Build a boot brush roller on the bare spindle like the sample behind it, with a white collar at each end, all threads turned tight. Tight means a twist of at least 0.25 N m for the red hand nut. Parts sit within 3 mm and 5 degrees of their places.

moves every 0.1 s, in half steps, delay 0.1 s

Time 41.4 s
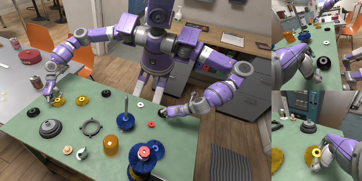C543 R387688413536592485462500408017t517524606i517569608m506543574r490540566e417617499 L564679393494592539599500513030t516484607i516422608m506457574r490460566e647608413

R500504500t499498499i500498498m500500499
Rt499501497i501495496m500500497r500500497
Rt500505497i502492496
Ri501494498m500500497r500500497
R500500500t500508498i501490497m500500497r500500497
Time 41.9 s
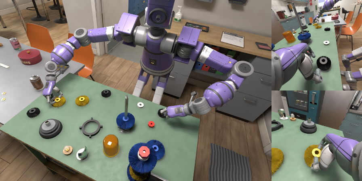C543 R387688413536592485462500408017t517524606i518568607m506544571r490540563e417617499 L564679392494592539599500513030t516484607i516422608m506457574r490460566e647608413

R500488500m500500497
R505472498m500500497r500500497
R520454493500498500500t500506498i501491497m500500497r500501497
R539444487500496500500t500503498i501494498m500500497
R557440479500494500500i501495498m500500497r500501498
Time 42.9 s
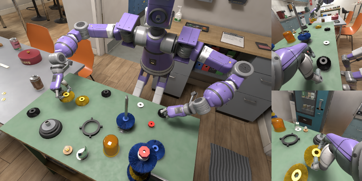C543 R410665405537592488469500405017t517525607i517568608m506545563r490542556e417609505 L564679393495592539599500513030t516484607i516422608m506457574r490460566e647608413

R583440471500492500500e497486489
R587436471499490497500
R586436470499490497500
R586440470500492500500
R583440471500492500500
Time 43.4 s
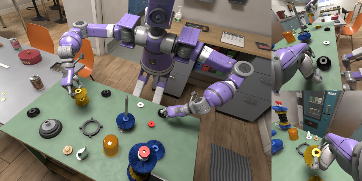C543 R433648398538592491477500403017t517525607i517568608m506545563r490543556e416606502 L564679393495592539599500513030t516484607i516422608m506457574r490460566e647608413

R583438471501492498500
R585438472501490498500e499486444
R585438472500490500500
R585440472498492499500
R586440470498492499500
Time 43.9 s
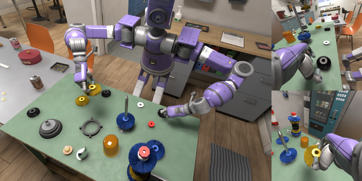C543 R456632390538592494484500401017t517525607i517568608m506545563r490543556e416603488 L564679392495592539599500513030t516484607i516422608m506457574r490460566e647608413

R588446469500492500500
R590456470500492500500
R599466466501490498500e524474420
R599478466501490498500e529480420
R591496468498492499500e532488426
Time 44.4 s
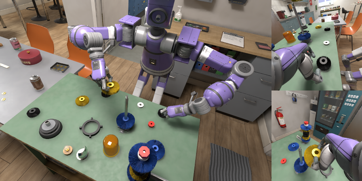C543 R481619382539592497492500400017t517525607i518568608m506545563r490543556e420598468 L564678392494592539599500513030t516484607i516422608m506457574r490460566e647608413

R582510472498492499500t500504498i501493497r500501500
R562508480498494499500t499502498i500495498
R542512487
R523510492500498500500t499502499
R512506495r500499500
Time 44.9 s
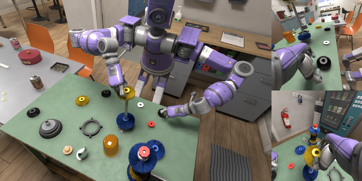C543 R498622376539592499497500400017t517525606i517568608m506545563r490544556e427597453 L564679392495592539599500513030t516484607i516422608m506457574r490460566e647608413

hold
hold
R500500500
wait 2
R497502501
R497506501
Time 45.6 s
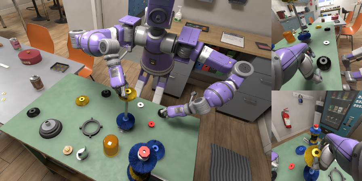C543 R499622376539592499498500400017t517525607i517568608m506545563r490543556e428598452 L564679392494592539599500513030t516484607i516422608m506457574r490460566e647608413

R497510501
R498510499
R500510500
R500512500
R500512500
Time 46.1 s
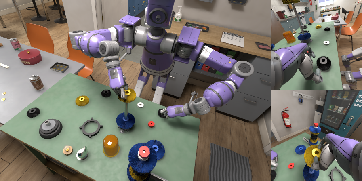C543 R498625376539592499498500400017t517525607i517568608m506545563r490543556e427599452 L564679392494592539599500513030t516484607i516422608m506457574r490460566e647608413

R500512500
R500510500
R500510500
R500510500
R500512500
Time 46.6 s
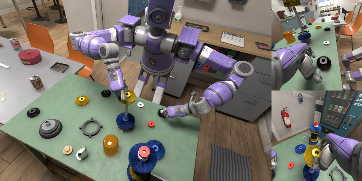C543 R498628376539592499498500400017t517525607i517568608m506545563r490543556e427601453 L564679392494592539599500513030t516484607i516422608m506457574r490460566e647608413

R500512500
R500510500
R500510500t500503498i501494498
Rt500502498i501495498
Ri501495499m500500501
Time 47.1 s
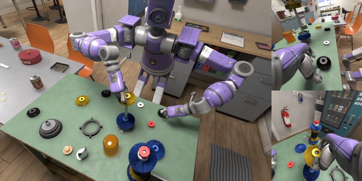C543 R498630376539592499498500400017t517525606i517568608m506545563r490543556e427602453 L564679392495592539599500513030t516484607i516422608m506457574r490460566e647608413

hold
R500500500r500500501
R500510500
R500524500
R500546500
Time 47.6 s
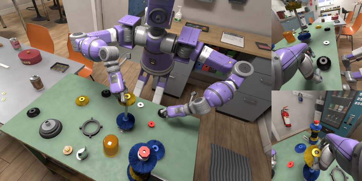C543 R498632376539592499498500400017t517525606i517568608m506545564r490543557e427603453 L564679393494592539599500513030t516484607i516422608m506457574r490460566e647608413

R500564500e500524504
R500578500
R498586499
R498590499
R500588500
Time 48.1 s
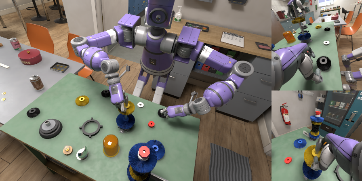C543 R498651376539592499498500400017t517524606i517568608m506545564r490543557e427611455 L564679393495592539599500513030t516484607i516422608m506457574r490460566e647608413

R500580500
R500570500499500502500e505528503
R500550500i501495498
R500534500
R500520500
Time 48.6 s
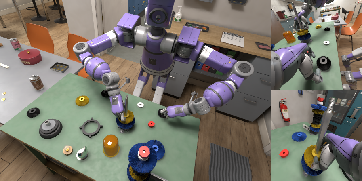C543 R498669376539592499498500400017t517524606i517568608m506545564r490543557e428620456 L564679392495592539599500513030t516484607i516422608m506457574r490460566e647608413

R500510500t499501499i500496498
Rt500501500i500499500
R500498500t500499500i500501500
Ri500501500
Rt500498500i500502500
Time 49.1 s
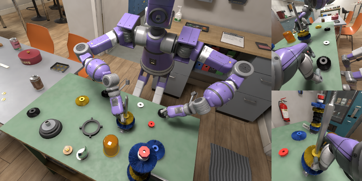C543 R498671376539592499498500400018t517524607i517569608m506545564r490543557e428622456 L564679392494592539599500513030t516484607i516422608m506457574r490460566e647608413

Rt500497500i500502500
Rt499494500i499506500m500500502r500499501
Rt498494500i499508499m500499505r500499505
Rt499496500i499506499m500500506r500498506
Rm500500506r500499506
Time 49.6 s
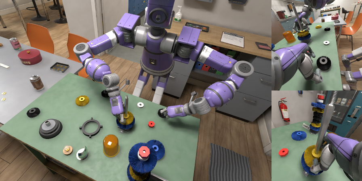C543 R498671376539592499498500400028t516517607i516577608m506544567r490541560e428622456 L564679392495592539599500513030t516484607i516422608m506457574r490460566e647608413

R491492500m500500505r500499504
R479484500r500500503
R461476501500504500500m500500502
R441474504500510500500r500500501
R419480505500514500500
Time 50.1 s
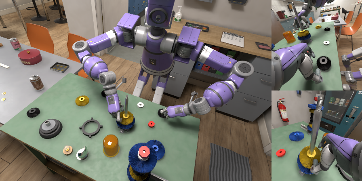C543 R492667376539592498496500400030t516516607i516578607m506544574r490541566e426620458 L564679392494592539599500513030t516484607i516422608m506457574r490460566e647608413

R404488508500520500500
R397496511501524498500e475482557
R393504516500526500500e477480558
R393508518500524500500
R393512520500524500500
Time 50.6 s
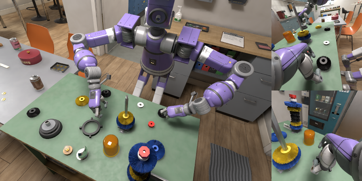C543 R466665379538592490476500403030t516516607i516578607m506544574r490540566e419615473 L564679393494592539599500513030t516484607i516422608m506457574r490460566e647608413

R394514521500524500500
R393514520502524501500
R394514521502524501500
R394514521500526500500
R396514522500526500500
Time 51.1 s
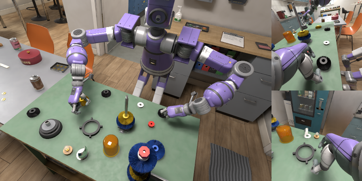C543 R437669384535592483455500411030t516516607i516578607m506544574r490540566e417614487 L564679392494592539599500513030t516484607i516422608m506457574r490460566e647608413

R394514521500526500500e498490529
R394514521499524502500e498490520
R393514520499524502500
R394514521502524501500
R394514521500526500500
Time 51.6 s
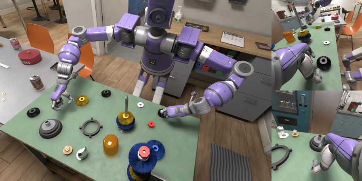C543 R408672389530592475436500423030t516516607i516578607m506544574r490540566e416612493 L564679393494592539599500513030t516484607i516422608m506457574r490460566e647608413

R394516521500526500500
R397514520500524500500
R395512519499524502500
R394514521501526503500e501504478
R404514520502524501500
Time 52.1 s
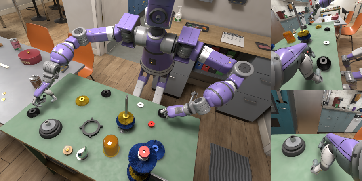C543 R379676395524592469420500440030t516516607i516578607m506544574r490540566e416614492 L564679393494592539599500513030t516484607i516422608m506457574r490460566e647608413

R415510517500520500500
R437508510499514502500
R455506507499510502500
R472504505502508501500
R485502503
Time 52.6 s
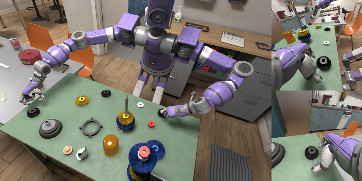C543 R361679398519592466412501452030t516516607i516578607m506544574r490540566e417616485 L564679392495592539599500513030t516484607i516422608m506457574r490460566e647608413

R492500502499502502500
R497502501
hold
hold
R500508488
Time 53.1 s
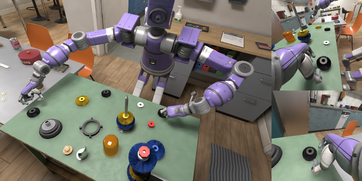C543 R360679398518592465411500454030t516516607i516578607m506544574r490540566e418617484 L564679392494592539599500513030t516484607i516422608m506457574r490460566e647608413

R499516474
R499526461
R499532456
R500534468
R500530484t500502500i500497500
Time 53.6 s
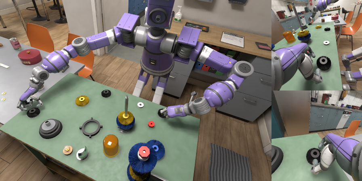C543 R360685390519592465412500453030t516516607i516578607m506544574r490540566e421621473 L564679392495592539599500513030t516484607i516422608m506457574r490460566e647608413

R498518495t501508500i501492500
Rt501512499i501488500
R500502500t501511499i501488500
R500504500t501505500i501493500
Rt499497499i500498498r500500499
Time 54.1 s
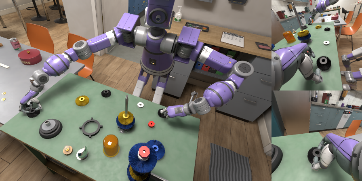C543 R359688389518592465411500454017t517524607i517569609m506544574r490540566e423624468 L564679393494592539599500513030t516484607i516422608m506457574r490460566e647608413

Rt499501498i501495497m500500497r500500497
Rt499505497i501492496
Ri501494497m500500497r500500497
R500500500t500509498i501490497m500500497r500500497
R500488500i502490497m500500497r500500497
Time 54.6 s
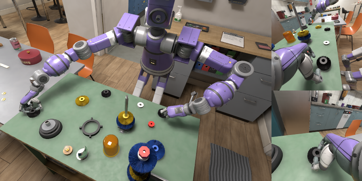C543 R360688389518592465411500454017t517524606i517568607m506544570r490540562e423624467 L564679393494592539599500513030t516484607i516422608m506457574r490460566e647608413

R503474499m500500497r500500497
R518458496500498500500m500500497r500501497
R539448496500494500500
R562446496500490500500i501490496m500500497r500501498e476456560
R579450494501488498500e482458556
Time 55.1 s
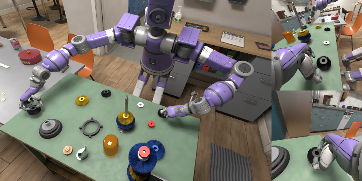C543 R365679388519592466413500451017t517524607i518568608m506544566r490541558e420619475 L564679392494592539599500513030t516484607i516422608m506457574r490460566e647608413

R590450491501486498500e487466548
R595448489501484498500m500501498r500501499
R595448489501484498500
R593448490498486499500
R594448488498486499500
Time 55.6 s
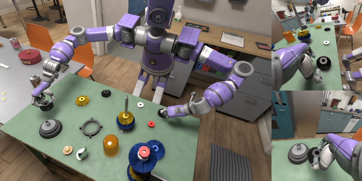C543 R389665386523592469420500441017t517524607i517568608m506545563r490543556e416610487 L564679393494592539599500513030t516484607i516422608m506457574r490460566e647608413

R594448488501484498500
R593446490501484498500
R593448490501486498500
R593448490501486498500e499484493
R595448489500484500500e500480484
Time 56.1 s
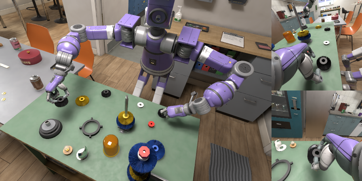C543 R414652384527592472428500431017t517524607i517568608m506545562r490543556e416607490 L564679393495592539599500513030t516484607i516422608m506457574r490460566e647608413

R593448490500486500500
R593450490501486498500
R591448489501486498500
R593450490500486500500
R593448490500484500500
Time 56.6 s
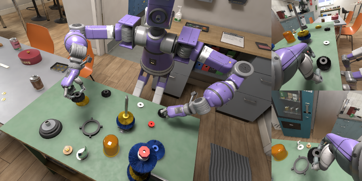C543 R439638381530592476437500422017t517524607i517568608m506545562r490543556e416603485 L564679392495592539599500513030t516484607i516422608m506457574r490460566e647608413

R593450490501484498500e507474458
R593448490501486498500
R593450490500486500500
R595454489500486500500
R597460490500486500500
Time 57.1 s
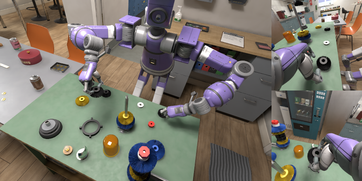C543 R464624379533592480448500414017t517524607i517568608m506545562r490543556e419597472 L564679392495592539599500513030t516484607i516422608m506457574r490460566e647608413

R603472489500484500500e526478437
R601486488501484498500e531480437
R591500489501486498500
R577510493500488500500
R558512496498492499500
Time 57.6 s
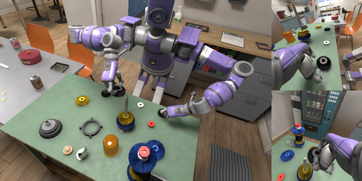C543 R491620376536592485460501408017t517524607i517568608m506545562r490543556e426593455 L564679392495592539599500513030t516484607i516422608m506457574r490460566e647608413

R539512496498494499500
R524510498
R513506498
R507502499
hold
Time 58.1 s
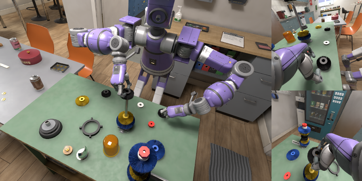C543 R499622375536592486463500407017t517524607i517568608m506545562r490543556e430594449 L564679392495592539599500513030t516484607i516422608m506457574r490460566e647608413

hold
hold
R497502501500498500500
R496504503500496500500
R498506503500496500500
R499508502
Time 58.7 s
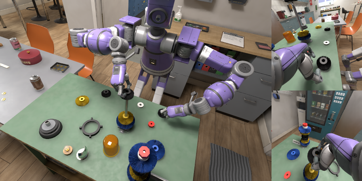C543 R499623376537592487465500406017t517524607i517568608m506545562r490543556e430594449 L564679392494592539599500513030t516484607i516422608m506457574r490460566e647608413

R500512500
R500512500
R500512500
R500510500
R500510500
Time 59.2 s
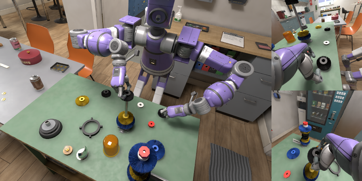C543 R499626376536592487466500406017t517524607i517568608m506545562r490543556e429596450 L564679392495592539599500513030t516484607i516422608m506457574r490460566e647608413

R498510499
R498512499
R500512500e499498502
R500512500
R500510500
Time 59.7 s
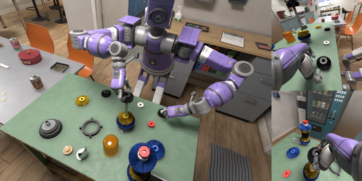C543 R499629376537592487466500406017t517524607i517568608m506545562r490543556e429597450 L564679392495592539599500513030t516484607i516422608m506457574r490460566e647608413

R500508500
hold
Rt502509496
hold
hold
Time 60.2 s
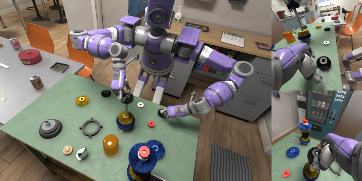C543 R499630376537592487466500406017t518524607i517568608m506545562r490543556e429598450 L564679392494592539599500513030t516484607i516422608m506457574r490460566e647608413

R500512500 L492508509
R500528500 L484516521
R500550500 L476526530498500499500
R500568500 L474534534
R500582500t499508496 L481534526
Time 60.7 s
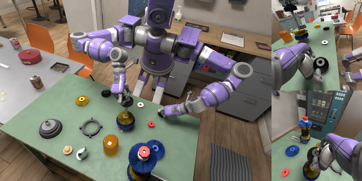C543 R499638376536592487466500406017t519524607i517568608m506545562r490543556e429601450 L560683397495592539599500513030t516484607i516422608m506457574r490460566e646609412

R500590500e499546506 L489530515t500498500i500503500
R502584501e499540506 L497518505t501492500i501508500
R501576503e502540505 Lt502488500i502512500
R500556500e503532504 L500504500t501489500i501512500
R500538500e503522502 L500504500i500504500
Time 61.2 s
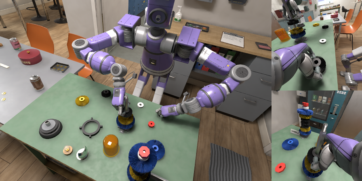C543 R499659376537592487466500406017t518524607i517568608m506545562r490543556e429613451 L558688400495592538599500513017t517476607i517431608m506457574r490460566e645612410

R500524500e501512503 Lt498503499i500502498m500500499
R500514500t499506498i501492497 Lt498499498i501506497m500500497r500500497
Rt500502499i501497499 Lt499496497i501509496
R500498500t500499500i500501500 Lt500494498i501507497m500500497r500500497
Rt500498500 Lt500492498i501510497m500500497r500500497
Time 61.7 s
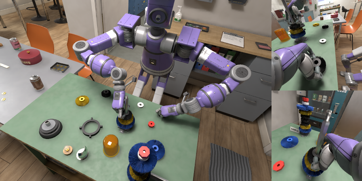C543 R499664376537592487466500406018t518524607i517568608m506545562r490543556e429616452 L558688400495592538599500513017t517476606i517432607m506457571r490460563e645612410

Rt500497500i500502500 Li502511497m500500497
Rt500497500i500502500 Lm500500497r500500497
Rt499495500i499506500m500499502r500499501
Rt498495500i499508499m500499506r500499505 Lm500500497r500499497
Ri499506499r500498506
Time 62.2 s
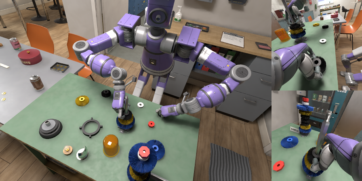C543 R499664376537592487466500406026t517519607i517574608m506544564r490542557e429616452 L558688400495592538599500513017t517476607i518433608m506457567r490460559e645612410

Rm500500506r500498506 Lm500500497r500499498
R500498500m500500506r500499505 L502502501
R493492505 L500490500
R484484512m500500503 L498474499m500499499r500499499
R475478525500494500500r500500501 L487448495t500495498i501508497
